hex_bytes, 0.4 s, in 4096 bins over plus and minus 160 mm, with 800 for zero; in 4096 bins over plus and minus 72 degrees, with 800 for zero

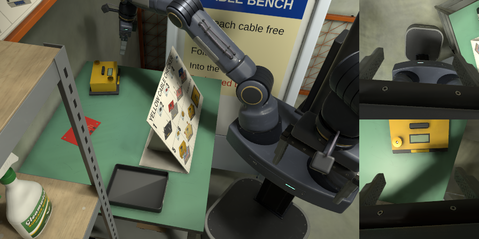R -218 766 1125, -24 97 -2, -13 -1 99, 110. L 252 477 299, 0 100 0, -75 0 66, 110. Base. Camera 987, 3 74 67, 100 -4 0

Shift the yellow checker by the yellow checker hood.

7BD84F94B800813832000800800800800800800000800800800
